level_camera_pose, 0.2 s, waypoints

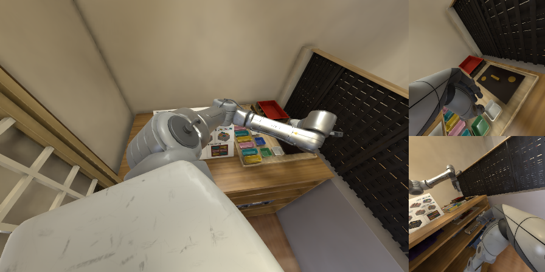R 150 640 -191, -37 52 77, 85 -14 50, 104, tips 9 -10 133, 25 112 135, 6 113 135, -11 113 131. L 437 524 445, 3 100 0, -22 1 -98, 14, tips 16 -35 134, 26 -65 135, 7 -65 135, -11 -43 71. Base. Head 64 48. Camera 695, 0 75 66, 100 0 0
R537660202463552577585486550104t500500500i500500500m500500500r500500500 L609631361503600500478501402014t500500500i500500500m500500500r500500500 B500500500 E500500

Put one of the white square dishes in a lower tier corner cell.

L610640361501600505493505400014r500500499
